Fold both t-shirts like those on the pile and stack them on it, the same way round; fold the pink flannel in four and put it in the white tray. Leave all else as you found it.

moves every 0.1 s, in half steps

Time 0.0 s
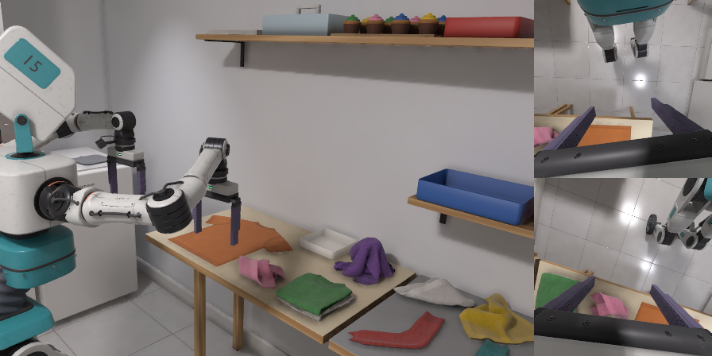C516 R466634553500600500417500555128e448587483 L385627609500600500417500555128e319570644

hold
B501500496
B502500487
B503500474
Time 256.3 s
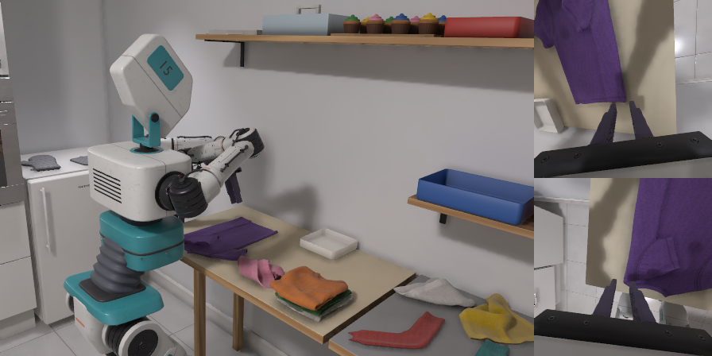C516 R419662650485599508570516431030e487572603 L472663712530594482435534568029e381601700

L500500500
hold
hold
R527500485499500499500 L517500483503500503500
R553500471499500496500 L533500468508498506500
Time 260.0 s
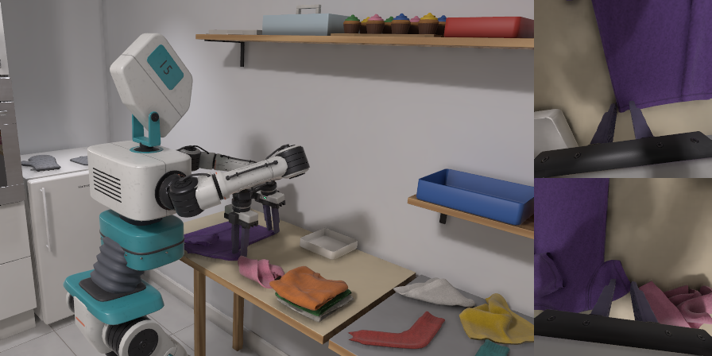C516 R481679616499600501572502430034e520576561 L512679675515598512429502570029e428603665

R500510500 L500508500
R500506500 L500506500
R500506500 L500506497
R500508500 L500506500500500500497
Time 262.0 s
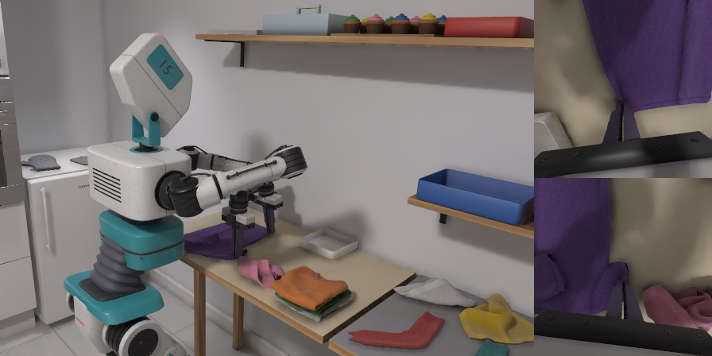C516 R479681619499600501571501430005e519577566 L510681677515598513429502570004e426604668

hold
hold
R499504501501500501497 L499506501500500500497
hold
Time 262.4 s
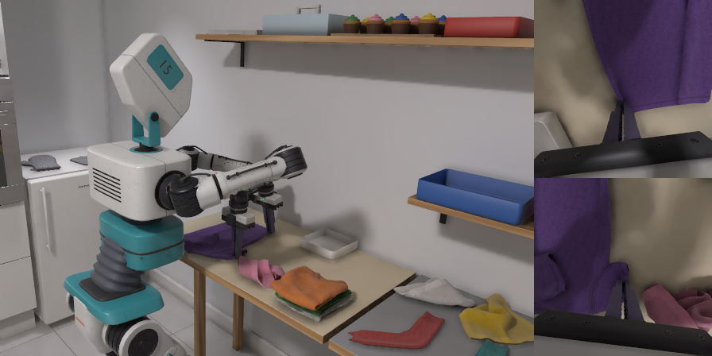C516 R479681619499600501571501430006e519578566 L510681677515598513429502570005e426604668

hold
L499504501499500501508
hold
hold
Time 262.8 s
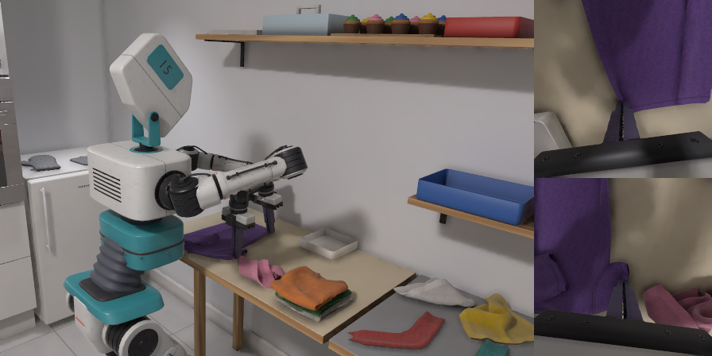C516 R478681619499600501571502430004e519578565 L510681677515598512429502570003e426604668

R499504499500500500509
R499504499500500500490 L499504501500500500490
hold
hold
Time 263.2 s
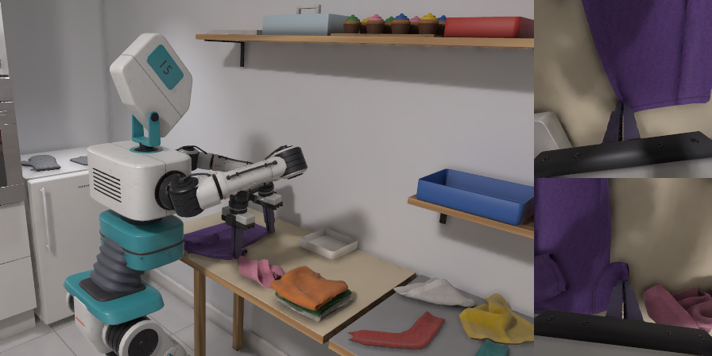C516 R478681619499600502571502430004e519578565 L510681677515598512429502570003e426604669

hold
hold
hold
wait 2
R496492504 L499498501499500499500
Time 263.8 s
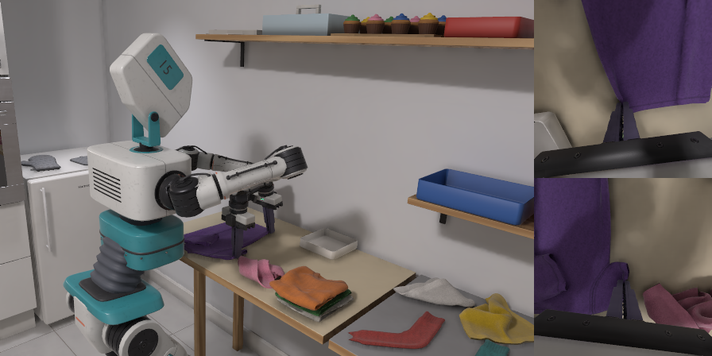C516 R478681619499600501571502430003e519578565 L510681677515598512429502570003e426604668

R491478508499500499500 L497490503494502497500
R488470511497500497500 L497486503493502496500
R487468510 L496484504496502496500
R487470513499500499500 L496486504496500496500
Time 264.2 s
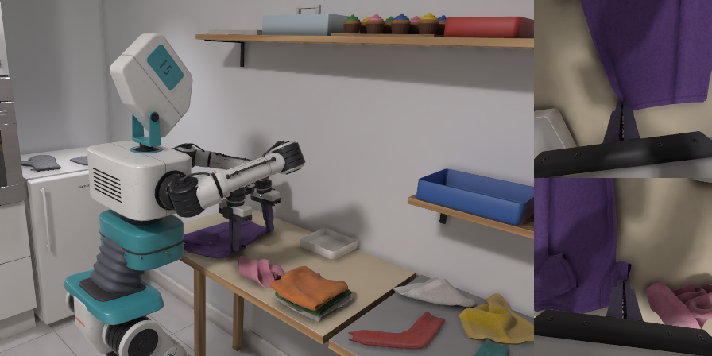C516 R476674621500600500571500430003e517574567 L509678678518598508430507571003e423602672

R486474514 L496486504493500496500
R483476517499500499500 L496488504493502496500
R483476517497500497500 L496488504494502497500
R483478517 L496490504496502496500
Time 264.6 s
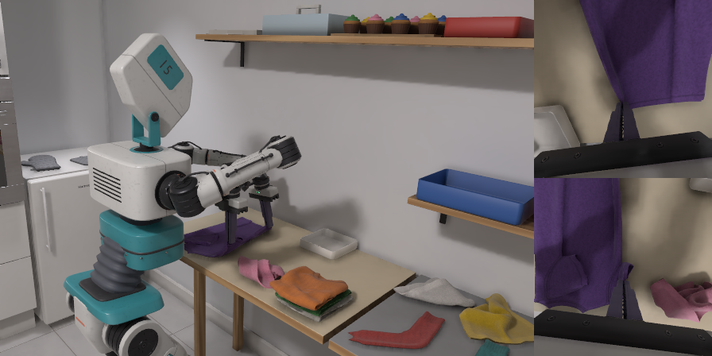C516 R472669625502600499571498430003e515571572 L508675679521598504431512571003e420602676

R483480517499500499500 L494490506494500494500
R478482518497500497500 L494492506492502494500
R477482522497500497500e474484531 L493494507490502493500
R476484524497500497500 L493494507492502491500e474498525
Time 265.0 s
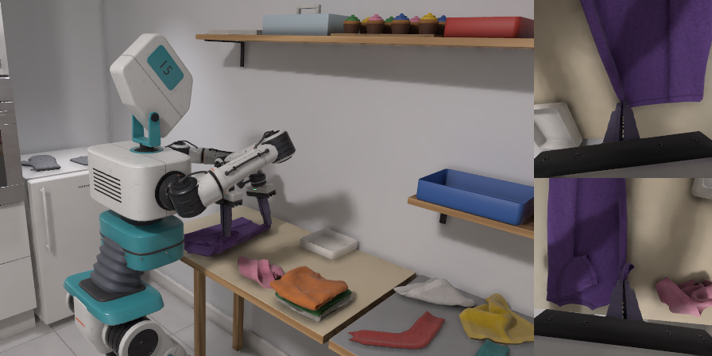C516 R467665629504600497571495430003e510569577 L507673680526596498432520571003e415602681

R473484526497500497500 L493492507492502491500
R470484526497500497500 L491492508492502491500
R471488528497500497500 L491496508490502490500
R471492528497500497500 L491498508490502490500
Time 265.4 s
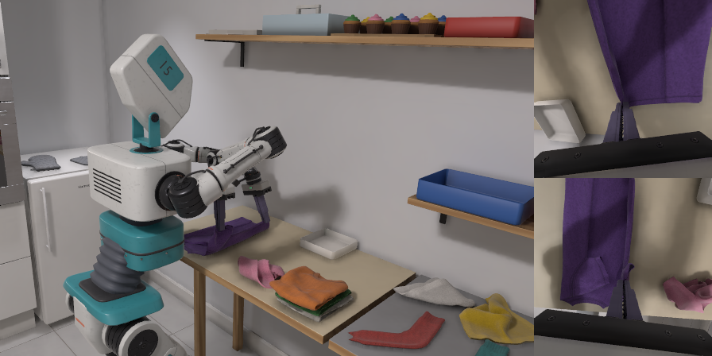C516 R462662634506600495571492430003e504567585 L505672682532594492435528571003e409602686

R471496525497500497500 L493498507492502491500
R473500526497500497500 L493498507492502491500
R473502526497500497500 L493502507492502491500
R474506525497498497500 L493504510492502491500
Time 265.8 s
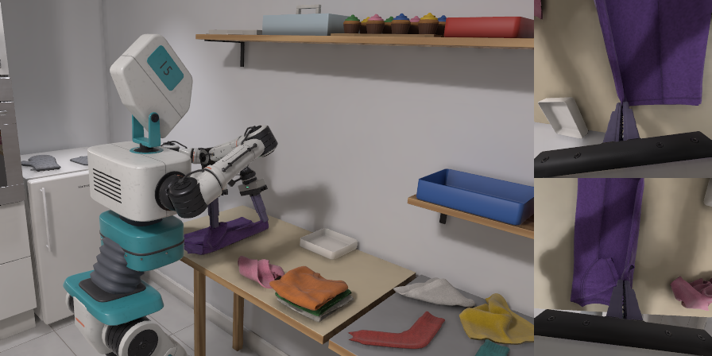C516 R455662641508599492571488430003e497568593 L503672684539591485438538569003e403605690

R474510525 L491504508492502491500
R474514525497500497500 L493506507492502491500
R476516524 L493506507492502491500
R477516519497500497500 L494506506492502491500
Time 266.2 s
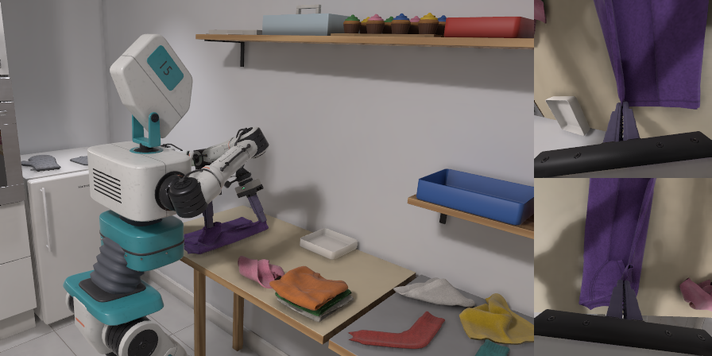C516 R449665646510599490571486431003e490571600 L502673685544587479442546567003e398609693

R478516521499500496500 L494506506493502493500
R480518519 L494508506493502493500
R481520518499500499500 L494510506494502494500
R483522517499500499500 L496510504494502494500
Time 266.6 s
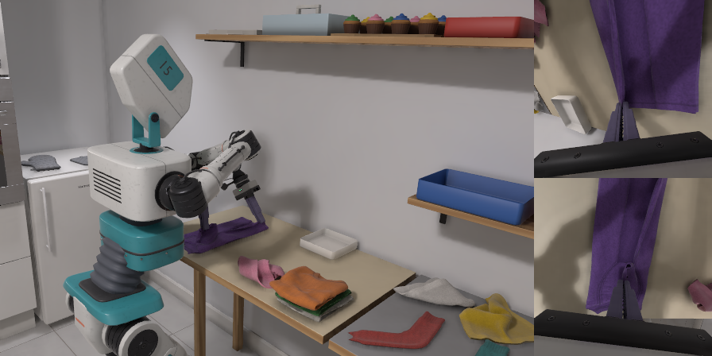C516 R445669650512599488571483431003e484575605 L501675686548584474446552566003e394612694

R483526517499500499500 L496510504494502494500
R484528515499500499500 L494510506494502494500
R487528513499500499500 L496510504496500496500
R493518507 L499508501497500497500
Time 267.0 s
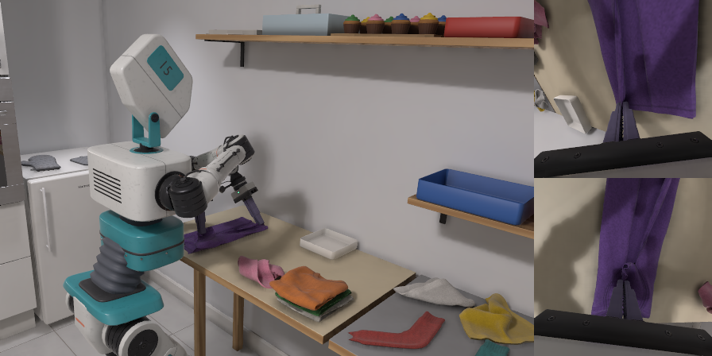C516 R442675653513598487570481431003e479580610 L500677687551581471448556565003e392615694

L500502500
R500500500
hold
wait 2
R500500500499500499500
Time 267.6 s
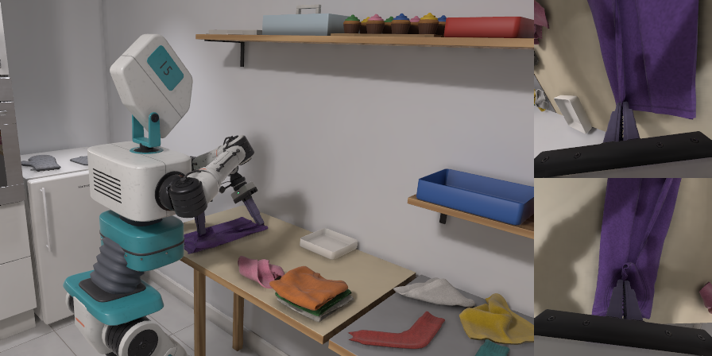C516 R442675653513598487570481431003e479580610 L500677687551581470448556565003e391616694

hold
hold
hold
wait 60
R500500500501500501510 L500500500501500504510
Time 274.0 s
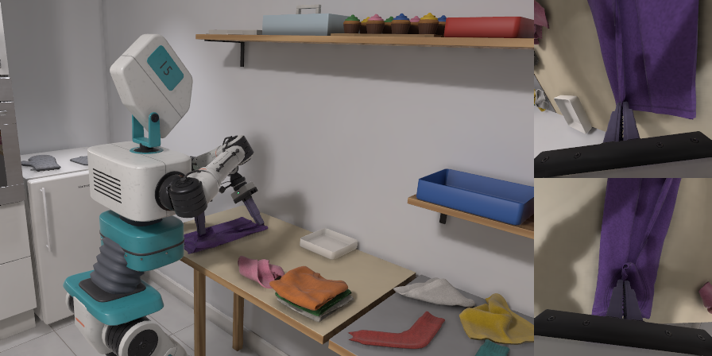C516 R442675653514598487570481431003e478580610 L500677687551581470448556565003e391616694

R500500500503500503516 L499500501504498507515
R501500501504500504500 L500500500506498509500
R499502501503500503525 L499500501508498509517
R500502503503500503500 L499500501508498509500
